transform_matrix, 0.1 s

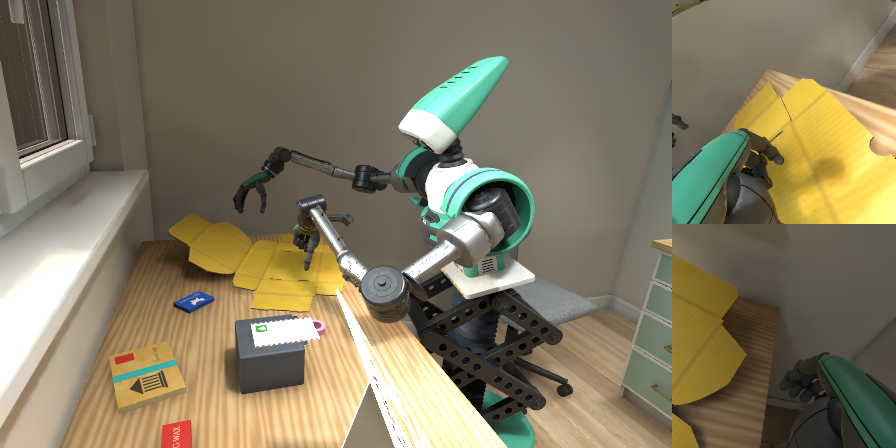R 654 -351 93, 0 29 -96, 100 -8 -2, 60, tips 15 8 124, 21 83 126, 4 83 126, -13 84 122, -28 85 109. L 467 -87 17, 12 -2 -99, 11 99 -1, 51, tips 14 -1 124, 15 -90 126, 6 -44 73, -10 -41 65, -21 -40 59. Base. Camera 537 1041 495, -12 -94 -31, -99 11 5
right matrix: 0.088 0.996 0.004 0.654 0.952 -0.085 0.293 -0.351 0.292 -0.022 -0.956 0.093; gripper: 0.060; thumb: 0.015 0.008 0.124; index: 0.021 0.083 0.126; middle: 0.004 0.083 0.126; ring: -0.013 0.084 0.122; little: -0.028 0.085 0.109
left matrix: -0.986 0.115 0.122 0.467 0.113 0.993 -0.023 -0.087 -0.124 -0.009 -0.992 0.017; gripper: 0.051; thumb: 0.014 -0.001 0.124; index: 0.015 -0.090 0.126; middle: 0.006 -0.044 0.073; ring: -0.010 -0.041 0.065; little: -0.021 -0.040 0.059
base: 0.000 0.000 0.000

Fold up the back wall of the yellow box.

right matrix: 0.186 0.981 -0.061 0.659 0.897 -0.144 0.417 -0.345 0.401 -0.132 -0.907 0.091; gripper: 0.054; thumb: 0.015 0.012 0.124; index: 0.021 0.080 0.125; middle: 0.004 0.080 0.126; ring: -0.013 0.081 0.122; little: -0.028 0.083 0.109
left matrix: -0.987 0.114 0.110 0.469 0.113 0.993 -0.018 -0.085 -0.111 -0.005 -0.994 0.000; gripper: 0.048; thumb: 0.015 -0.004 0.124; index: 0.016 -0.090 0.126; ring: -0.010 -0.041 0.064
